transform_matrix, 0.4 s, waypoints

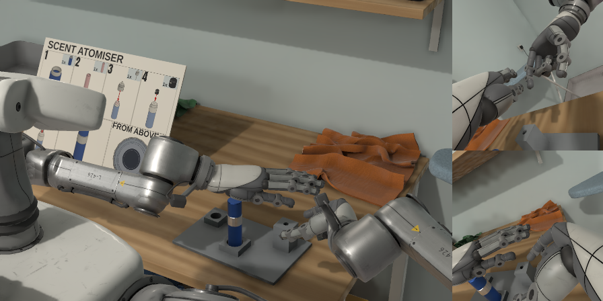R 548 -140 128, 12 85 -51, 99 -14 0, 39, tips 12 13 134, 16 89 135, 7 47 80, -11 43 71. L 578 -69 91, 25 -41 -88, -46 75 -48, 40, tips 30 -104 101, 29 -155 104, 5 -166 110, -19 -156 106. Camera -372 -554 816, 75 46 -47, 52 -86 -1
right matrix: 0.074 0.990 0.122 0.548 0.501 -0.143 0.854 -0.140 0.862 -0.001 -0.506 0.128; gripper: 0.039; thumb: 0.012 0.013 0.134; index: 0.016 0.089 0.135; middle: 0.007 0.047 0.080; ring: -0.011 0.043 0.071
left matrix: -0.850 -0.462 0.253 0.578 -0.527 0.747 -0.406 -0.069 -0.002 -0.478 -0.878 0.091; gripper: 0.040; thumb: 0.030 -0.104 0.101; index: 0.029 -0.155 0.104; middle: 0.005 -0.166 0.110; ring: -0.019 -0.156 0.106

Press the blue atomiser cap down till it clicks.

right matrix: 0.074 0.990 0.122 0.549 0.501 -0.143 0.854 -0.141 0.862 -0.002 -0.506 0.128; ring: -0.011 0.043 0.070
left matrix: -0.851 -0.460 0.255 0.560 -0.526 0.745 -0.411 -0.106 -0.001 -0.483 -0.875 0.170; thumb: 0.031 -0.104 0.102; middle: 0.004 -0.166 0.110
